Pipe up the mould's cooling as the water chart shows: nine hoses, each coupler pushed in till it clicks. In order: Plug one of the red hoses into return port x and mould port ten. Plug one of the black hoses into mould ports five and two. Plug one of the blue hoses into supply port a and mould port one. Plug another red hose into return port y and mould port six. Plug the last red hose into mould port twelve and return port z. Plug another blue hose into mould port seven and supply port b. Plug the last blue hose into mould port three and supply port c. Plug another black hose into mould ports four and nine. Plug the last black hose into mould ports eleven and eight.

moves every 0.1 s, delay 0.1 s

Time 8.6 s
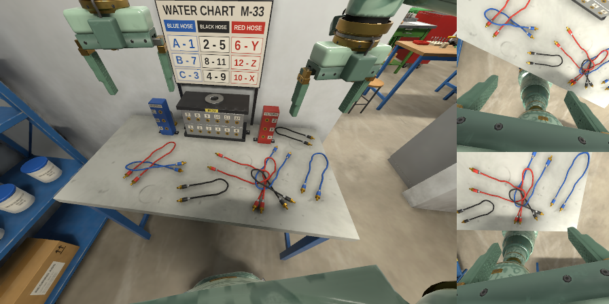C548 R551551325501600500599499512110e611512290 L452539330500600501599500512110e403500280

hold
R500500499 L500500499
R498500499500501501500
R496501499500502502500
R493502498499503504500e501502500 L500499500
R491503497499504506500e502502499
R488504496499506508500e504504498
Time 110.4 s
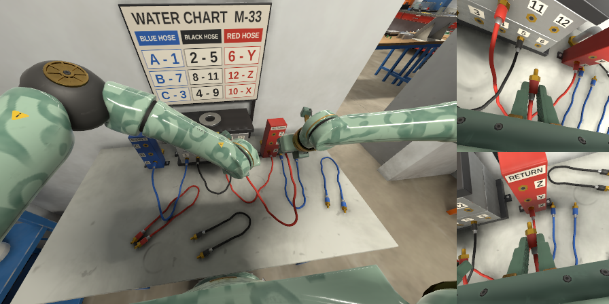C548 R551607345493585552599500513014e617532291 L511615338513581557596475514014e444528300

R499533514504500501500 L507542520e507547498
R499525510 L508533513501500499500e507537496
R500518507501500500500 L506523509e504530496
R500509503 L503513504e500519497
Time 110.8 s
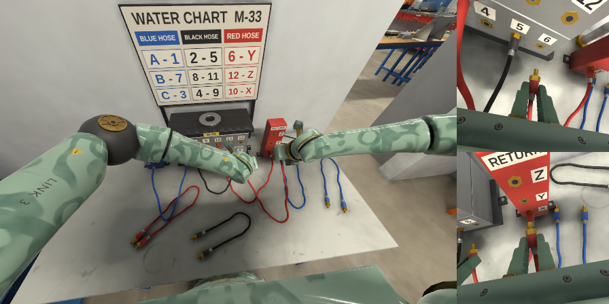C548 R551620351493582556599500513014e613540294 L514631346513579560596475513014e446549300

R499502501
hold
hold
R499498504 L499499504501500500500
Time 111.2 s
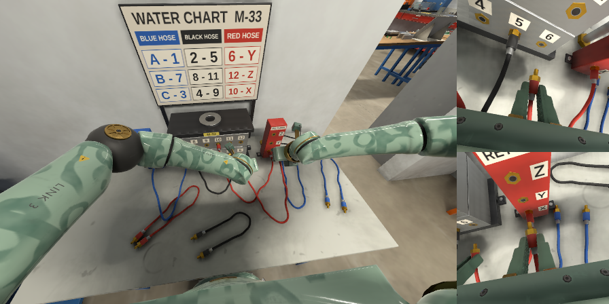C548 R551621352493582557599500513014e612541295 L514633347513579560596474513014e446554299

R497498508499500500500 L498498510
R496497513498499499500 L497497515501500501500
R496497516 L497497518502500501500
R497498514 L498498515
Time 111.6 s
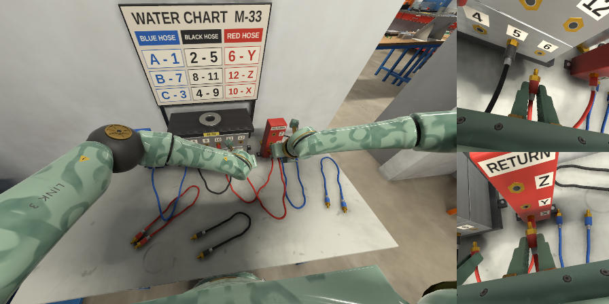C548 R550621356493583555599499513014e610540297 L513632352513578561596475512014e446554299

R498499510 L498500512
R499500509500500500500 L499501509
R499502508 L499502509
R499502508 L499502508
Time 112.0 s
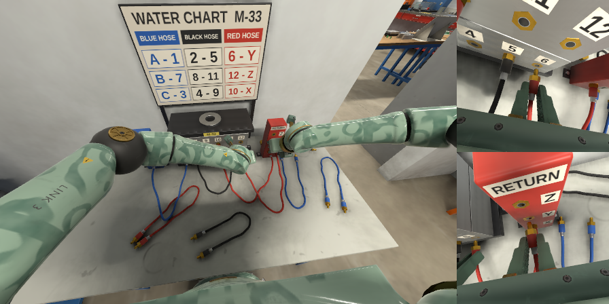C548 R549621361493583555599499513014e608540299 L513632357512578562596475512014e447555299

R499501507 L499501507
R499500506 L499499507
R498500507 L499499509
L498499509
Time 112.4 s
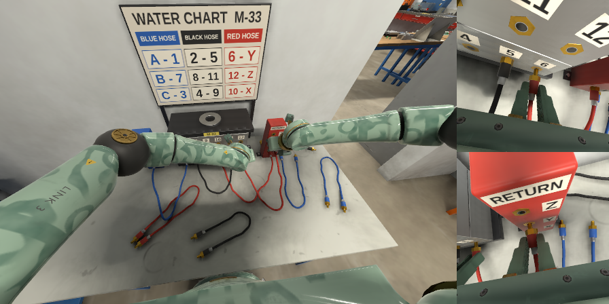C548 R549621364494583555599499513014e606541301 L512633360513579560596475512014e448556300

R499500505 L498499509
hold
R499500504
hold
